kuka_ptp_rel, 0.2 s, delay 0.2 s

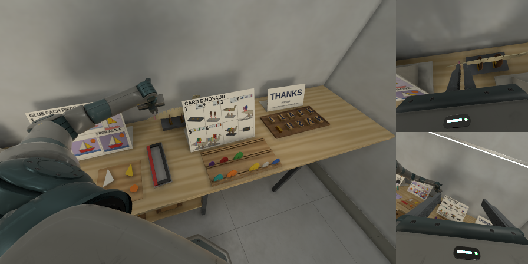R joints 26 47 48 128 -58 89 -16, 396 -360 647, 50 86 -7, 85 -48 21, 128. L joints 29 62 -35 102 -143 82 72, 610 575 164, 36 35 -86, 70 -72 1, 10. Torso joints 854. Base. Head 27 49. Camera 123 36 776, 58 30 -76, 46 -89 0

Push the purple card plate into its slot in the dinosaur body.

R: PTP_REL {A1 -0.02, A2 -0.02, A3 0.04, A4 -0.05, A5 0.02, A6 0.04, A7 -0.04}
L: PTP_REL {A1 -1.71, A2 1.25, A3 -0.59, A4 3.70, A5 0.52, A6 -3.78, A7 -3.67}
